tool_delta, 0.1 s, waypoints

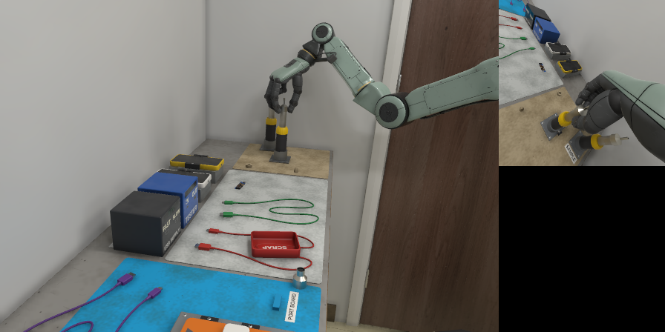R 124 277 1317, -3 100 3, -96 -2 -29, 26, tips 20 33 149, 31 78 149, 8 78 149, -14 51 69. Camera 461, 1 35 94, 100 -4 0

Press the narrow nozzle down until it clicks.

R500501488501501500499t499502500i500501501m500501501r500497510
